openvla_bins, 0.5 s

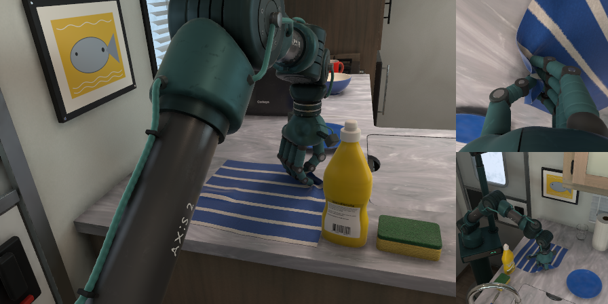R 178 49 818, 5 91 41, -93 18 -31, 0, tips 0 -2 139, 35 5 144, 12 12 146, -12 12 146, -35 5 143. Camera 1331, -8 -91 -41

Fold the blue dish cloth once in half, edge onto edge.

110 95 121 132 173 145 0 128 130 128 128 127 128 128 126 128 128 126 128 128 127 128
